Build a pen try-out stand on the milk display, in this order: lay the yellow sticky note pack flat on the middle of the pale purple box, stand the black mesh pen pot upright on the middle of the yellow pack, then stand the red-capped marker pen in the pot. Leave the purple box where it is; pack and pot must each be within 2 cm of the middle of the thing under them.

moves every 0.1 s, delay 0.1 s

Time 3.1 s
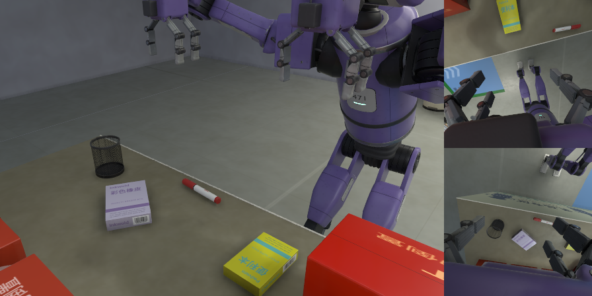C527 R463556498500600500574500433128e482528574 L542552415500600500425500566128e620504387

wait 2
R498501499499501500500
R495504498498503499500
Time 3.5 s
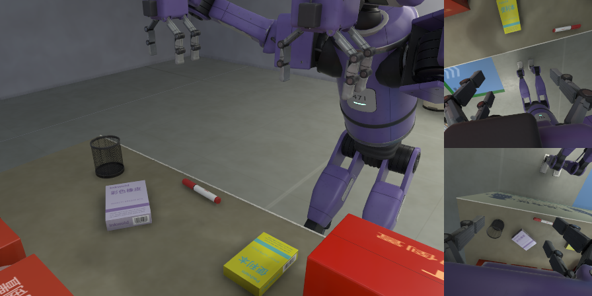C527 R463556498500600500574500433128e482528574 L542552415500600500425500566128e620505387

R492507497496505498500
R490509495495506498500e492521499
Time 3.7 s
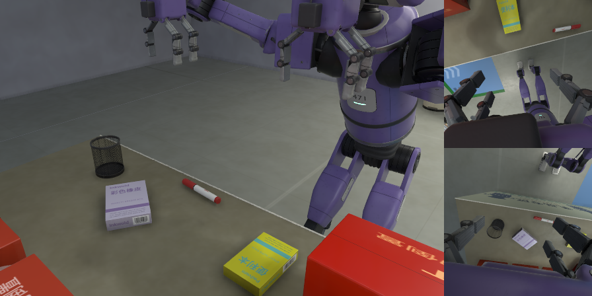C527 R461558497501600496571496430128e481531574 L542552415500600500425500566128e620504387

R487511491494508498500e490525496
R486514487493509497500e489528493
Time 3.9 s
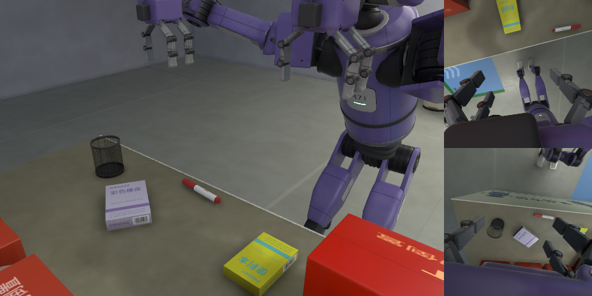C527 R458560496503600492567492426128e479536573 L542552415500600500425500567128e620504387

R486518482492510495500e488534491
R486520476492510494500e486536484
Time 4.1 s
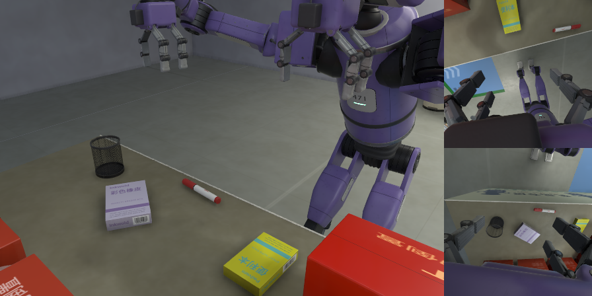C527 R455564492506599485561485422128e476543571 L542552415500600500425500566128e620505387

R487522470493510494500e485537478
R491523461493510494500e486538472
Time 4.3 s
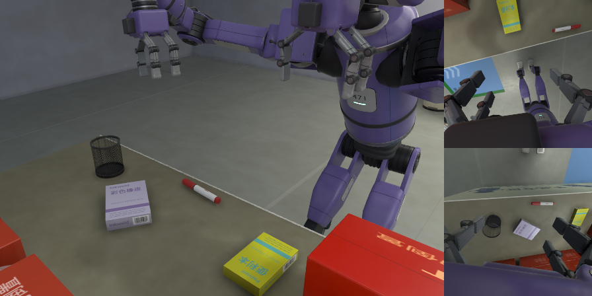C527 R453567487509598481555479419128e474547569 L542552415500600500425500566128e620504387

R495523452493509493500e486538463
R500521444494508493500e487534454
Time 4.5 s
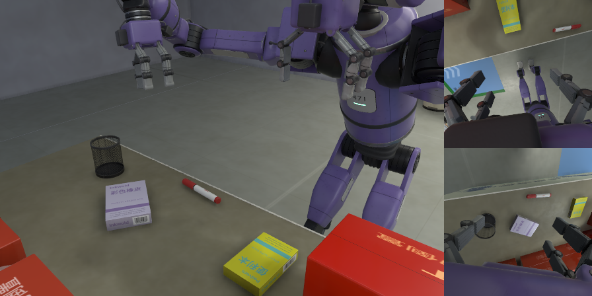C527 R451573478512596475548472417128e471556562 L542552415500600500425500566128e620505387

R507520436495507493500e490531449
R514515429496506494500e493526442
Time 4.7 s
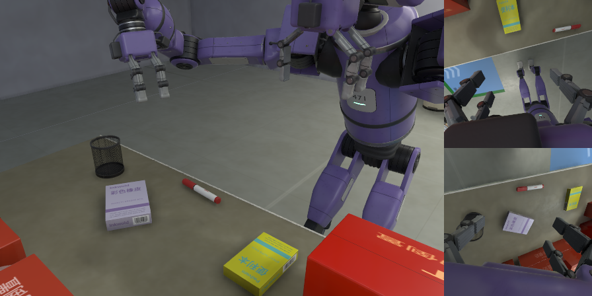C527 R451577465516594471541466415128e468563552 L542552415500600500425500566128e620505387

R523512424497504496500e497521437
R532513422499501497500
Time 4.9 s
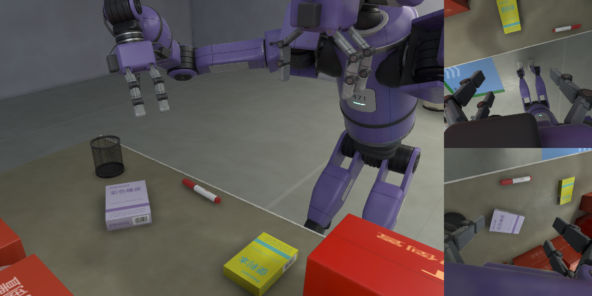C527 R455581449520593468536463414128e466569539 L542552415500600500425500566128e620504387

R541520423502497499500
R549532427505493501500e512509434
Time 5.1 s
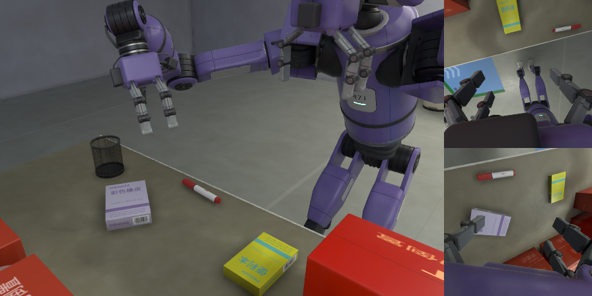C527 R465585427522593470536464414128e468573515 L542552415500600500425500566128e620504387

R553542436507490502500e515506441
R554544446507488504500e518505447
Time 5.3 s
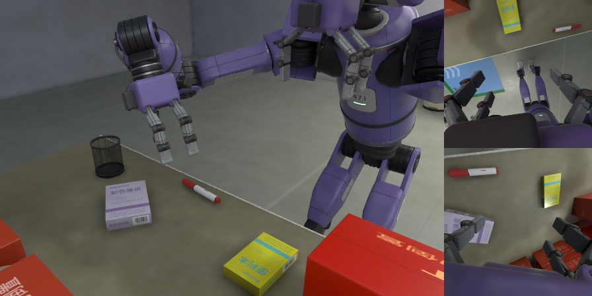C527 R477594412523595478543470415128e471574501 L542552415500600500425500566128e620504387

R553542456507487506500e520503452
R550538463506488508500e521500456
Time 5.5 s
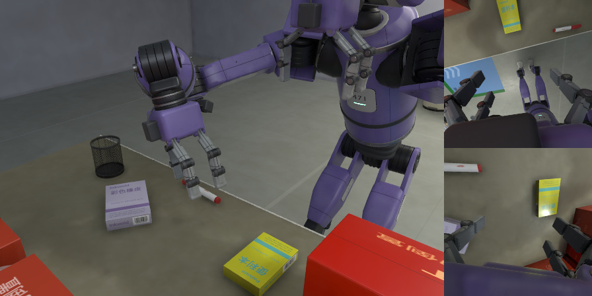C527 R489604402521597486553477418128e476574490 L542552415500600500425500566128e620504387

R546534469505488509500e521499461
R541529474504489508500e521498466
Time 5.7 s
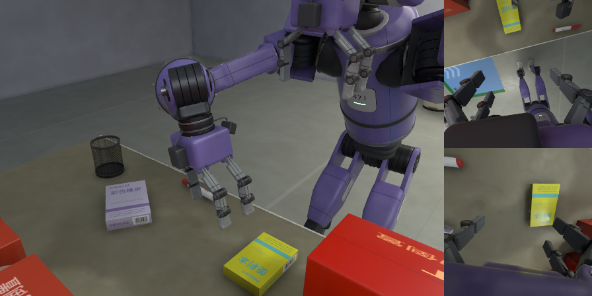C527 R500611395515599492561485422128e481574480 L542552415500600500425500566128e620505387

R535525480504490508500e520498471
R529520485503492508500e518497476
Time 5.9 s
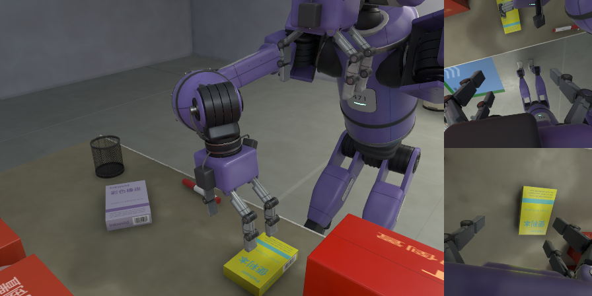C527 R508617390509600497568491427128e486573473 L542552415500600500425500566128e620504387

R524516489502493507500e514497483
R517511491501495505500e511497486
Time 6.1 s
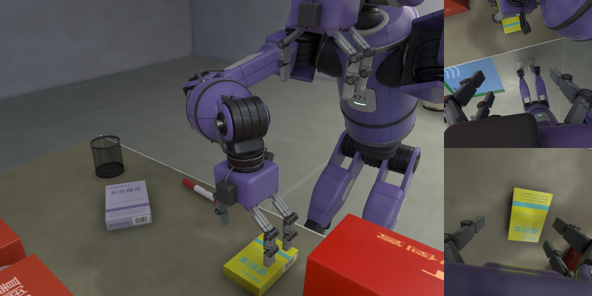C527 R512620388505600499571496430128e488573471 L542552415500600500425500566128e620504387

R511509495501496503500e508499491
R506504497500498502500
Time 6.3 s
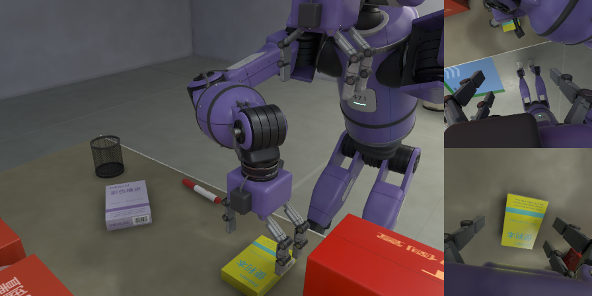C527 R516623386501600500574500433128e491572466 L542552415500600500425500566128e620504387

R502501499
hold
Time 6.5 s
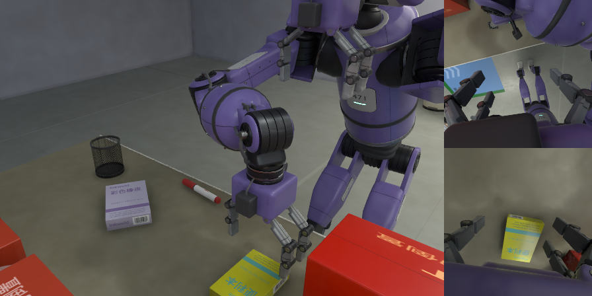C527 R516623386500600500574500433128e492572466 L542552415500600500425500566128e620504387

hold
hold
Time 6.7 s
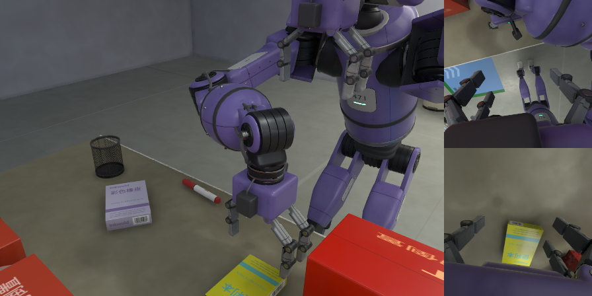C527 R516623386500600500574500433128e492572466 L542552415500600500425500566128e620504387

R497498493500499500488
R493496485
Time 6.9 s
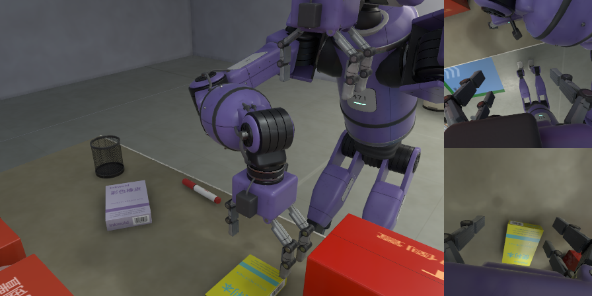C527 R516623385500600500575500434128e492572465 L542552415500600500425500566128e620504387

R489497476
R487500472
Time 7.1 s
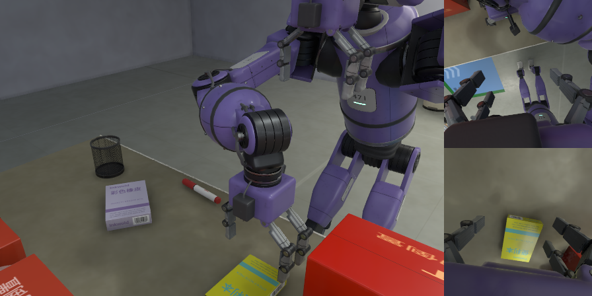C527 R513622380500600500575500434128e496570461 L542552415500600500425500566128e620504387

R489508476
R493514484499499501500
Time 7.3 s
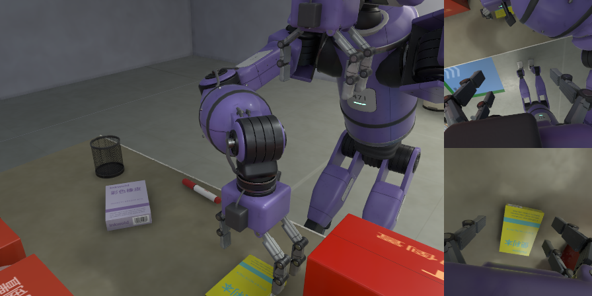C527 R511623374501600501575500434116e500568457 L542552415500600500425500566128e620504387

R496515493
R499512498
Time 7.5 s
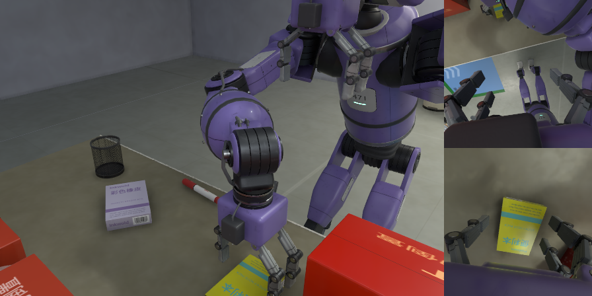C527 R510626372500600501576500434116e502569456 L542552415500600500425500566128e620504387

R500507500
R500502500
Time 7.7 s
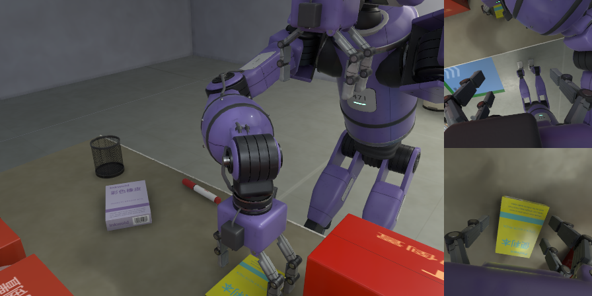C527 R510628372500600500576500434116e502570456 L542552415500600500425500566128e620504387

hold
hold
R498500496
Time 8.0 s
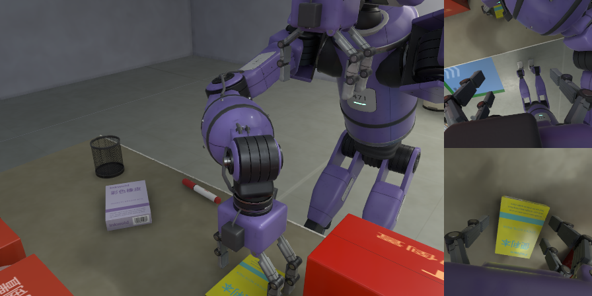C527 R510628372500600500576500434116e502570456 L542552415500600500425500566128e620504387

R496500492
R496500492
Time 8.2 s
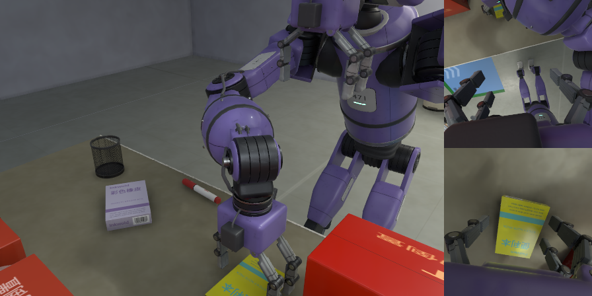C527 R510628372500600500576500434116e503570456 L542552415500600500425500566128e620504386

R498500494
hold
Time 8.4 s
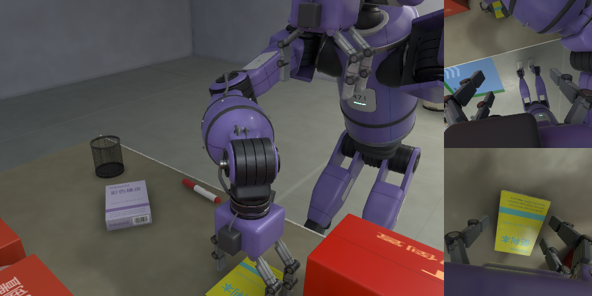C527 R509629370500600500576500434116e506569453 L542552415500600500425500566128e620504387

R499500499
hold
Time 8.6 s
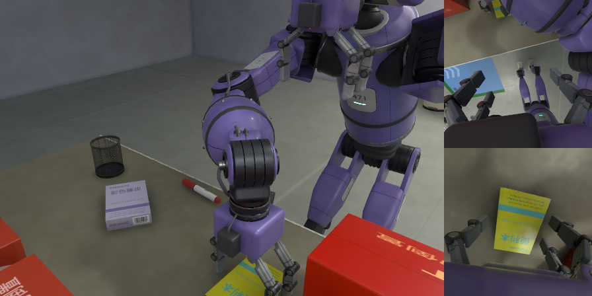C527 R509628369500600500576500434116e506569453 L542552415500600500425500566128e620504387

R500500500
R501500500500500500460
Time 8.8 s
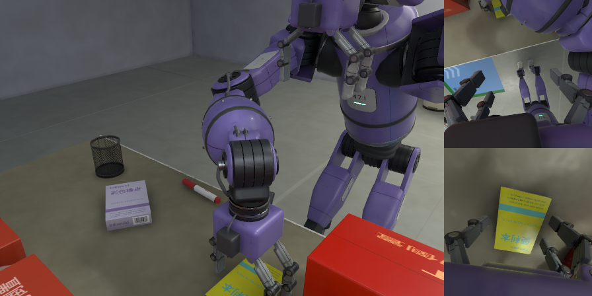C527 R508628369500600500576500434116e506569453 L542552415500600500425500567128e620504387

R500500500500500500460
R500500500500500500460
hold
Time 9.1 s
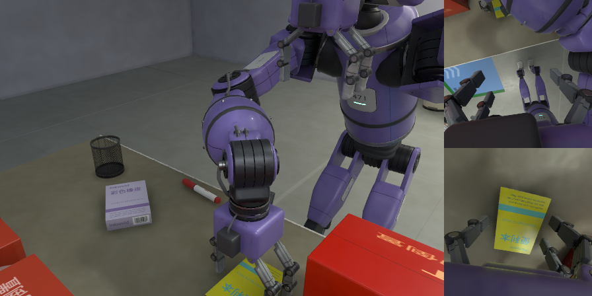C527 R508628369500600500576500434116e506569453 L542552415500600500425500566128e620504387

hold
R500500500500500500460
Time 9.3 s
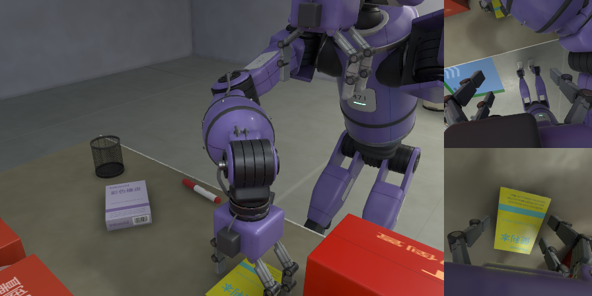C527 R508628369500600500576500434099e506569453 L542552415500600500425500566128e620504387

R500500500500500500460
R500500500500500500460
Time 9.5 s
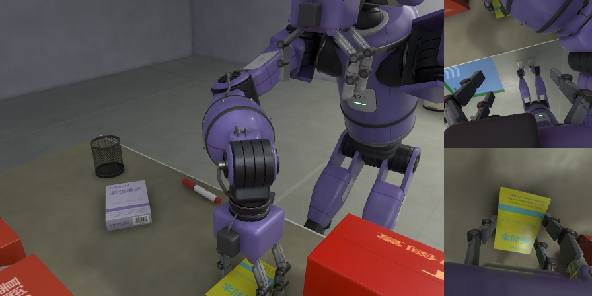C527 R508628369500600500576500434083e506569453 L542552415500600500425500566128e620504387

R500498500500500500490
R499490501500500500490
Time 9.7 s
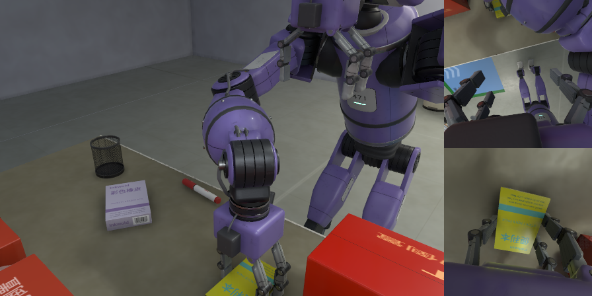C527 R509628369500600500576500434083e506569453 L542552415500600500425500566128e620504387

R496481504500498500490
R487476512500495500500
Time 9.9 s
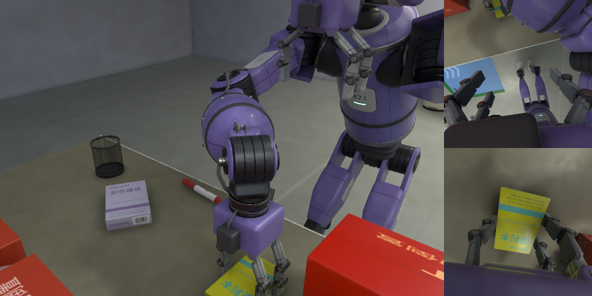C527 R508624370499600500576500435083e504567454 L542552415500600500425500567128e620504387

R478478521500491499500e472491521
R469485530500487499500e465494529
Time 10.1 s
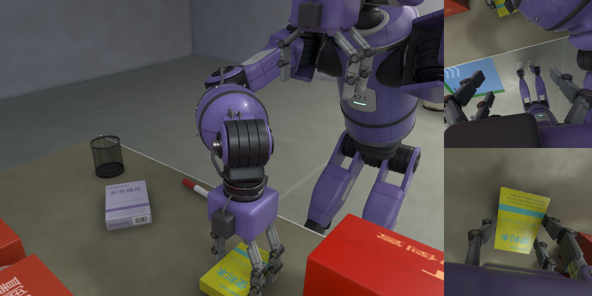C527 R503619374500600499580500441083e498565458 L542552415500600500425500566128e620505386

R464491536501485499500
R462494537501484499500
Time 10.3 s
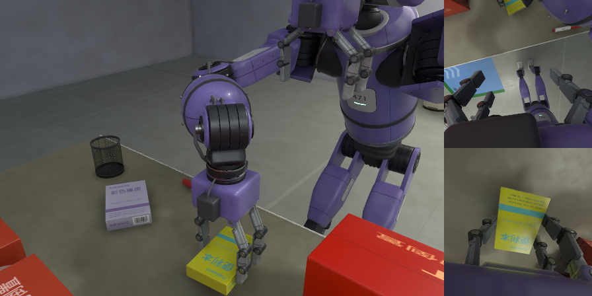C527 R495617382500600499587500450083e490565466 L542552415500600500425500566128e620505386

R461495537501484500500
R461497538501484500500
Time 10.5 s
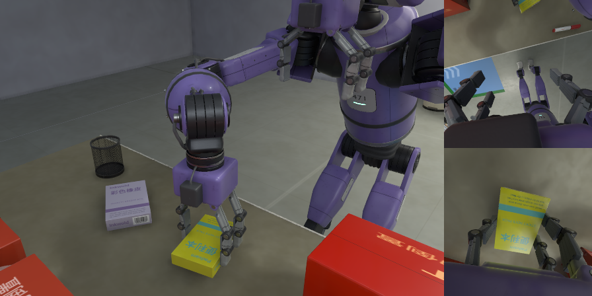C527 R489616388500600499591500459083e487565470 L542552415500600500425500566128e620505387

R462497538500484500500
R462496537500484500500e478494537
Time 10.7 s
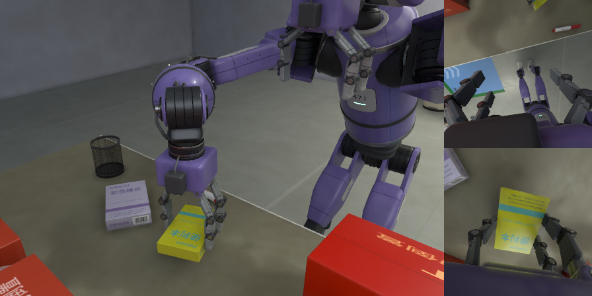C527 R478615398500600499597500474083e478565482 L542552415500600500425500567128e620505387

R461495537501485500500
R462495537501485500500
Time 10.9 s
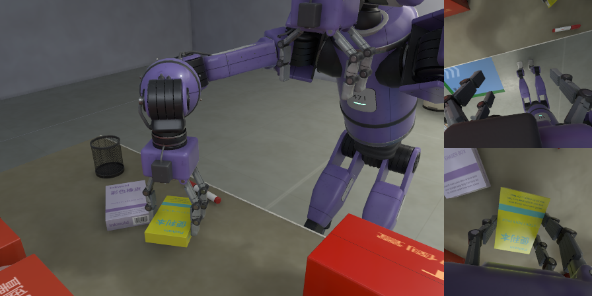C527 R469614406500600499599500486083e474563490 L542552415500600500425500567128e620504387

R462496538501484500500
R462496537500484500500
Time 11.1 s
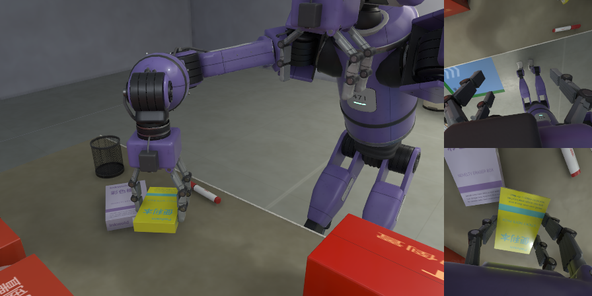C527 R461613415500600500600500498083e470563498 L542552415500600500425500566128e620504387

R462496537500484499500
R463499536501485500500
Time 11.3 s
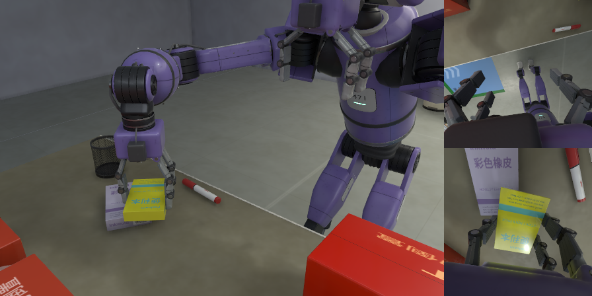C527 R455613421500600499600500508083e469562502 L542552415500600500425500566128e620504386

R466503533501487500500e494493526
R474511525500490500500
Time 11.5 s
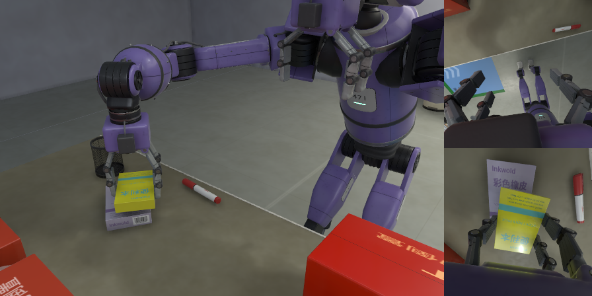C527 R445613431501600500598499521083e467561511 L542552415500600500425500566128e620505386

R482518517500494501500
R491519509
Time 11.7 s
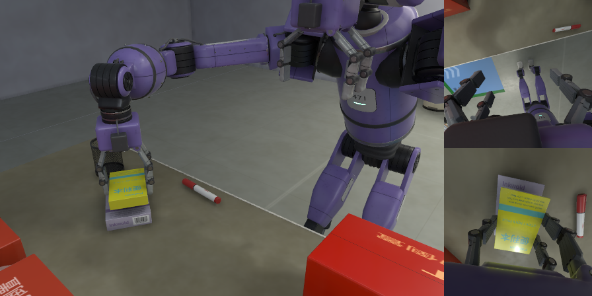C527 R441617435500600500596500526083e466562515 L542552415500600500425500566128e620505386

R497514503
R500507500500500500500
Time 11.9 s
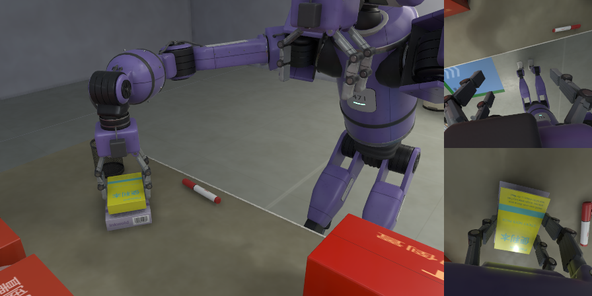C527 R440620436500600500596500527083e466562515 L542552415500600500425500567128e620505386

hold
hold
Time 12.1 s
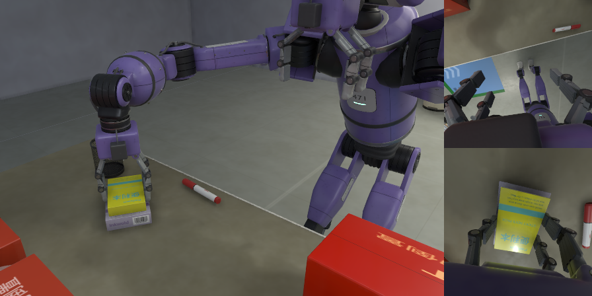C527 R440621435500600500596500527083e466563516 L542552415500600500425500567128e620505387

hold
R501501499500499499530
hold
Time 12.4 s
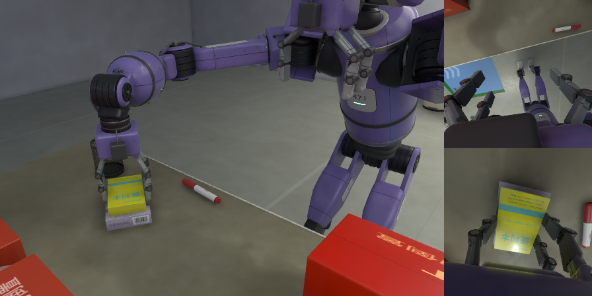C527 R440621435500600500596500527083e466563516 L542552415500600500425500566128e620505387

R501501499500500500500
hold
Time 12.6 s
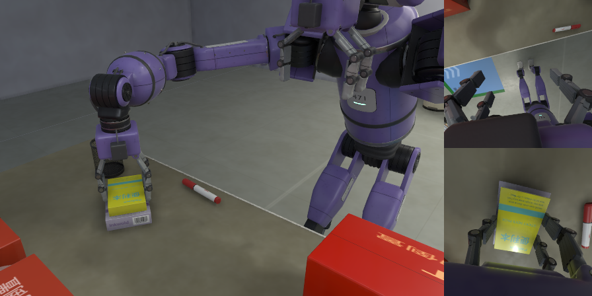C527 R440621435500600500596500527083e466563515 L542552415500600500425500566128e620505387

R500501500
hold
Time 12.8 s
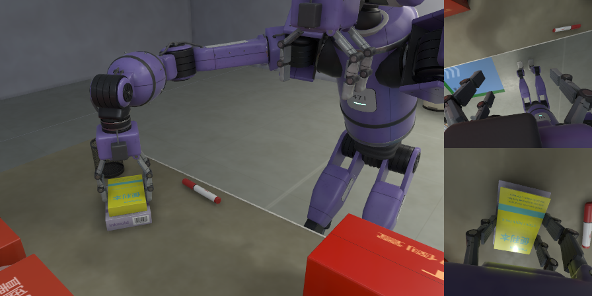C527 R440621435500600500596500527093e466563515 L542552415500600500425500566128e620505387

hold
hold
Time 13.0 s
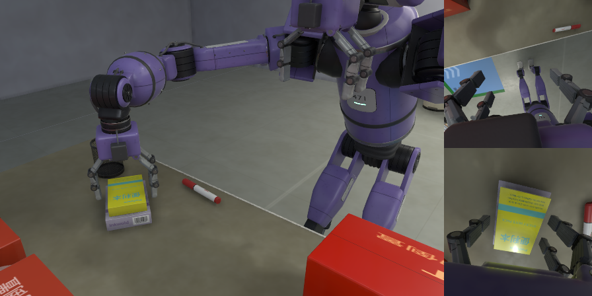C527 R440621435500600500596500527113e466563515 L542552415500600500425500566128e620505387

R499494501
R498483502
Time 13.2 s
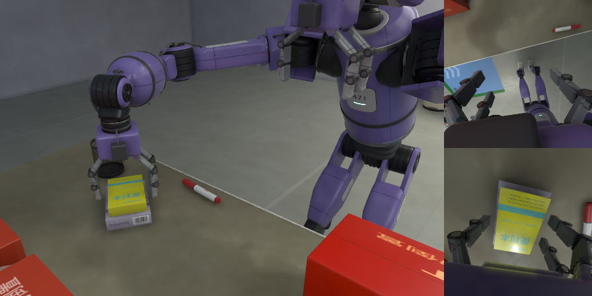C527 R440620435500600500596500527113e466563516 L542552415500600500425500566128e620505387

R495473510500498500500
R489469522500495500500
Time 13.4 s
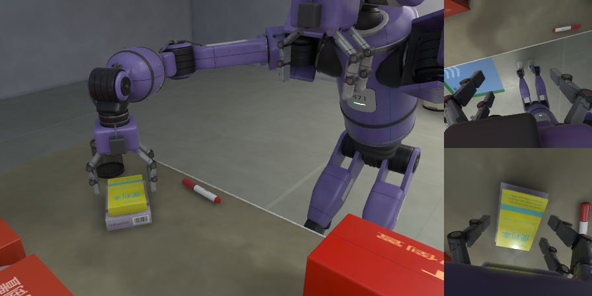C527 R439616436500600500596500527113e466562516 L542552415500600500425500567128e620505387

R483472533500494500500
R479478540500493499500
